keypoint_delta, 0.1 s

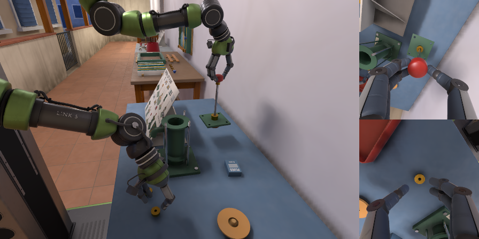R -66 476 360, 0 100 0, -87 0 50, 40, tips 0 -29 146, 12 28 146, -12 28 146. L 164 213 747, -1 100 0, 87 1 49, 29, tips 0 22 144, 12 -24 147, -12 -24 146. Base. Camera 1259, 1 49 87, 100 -1 0

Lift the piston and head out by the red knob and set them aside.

R499500500505499498497500502t500499500i500500500m500500500 L497565521489500493515500507t500468484i500528489m500528489 B500500500
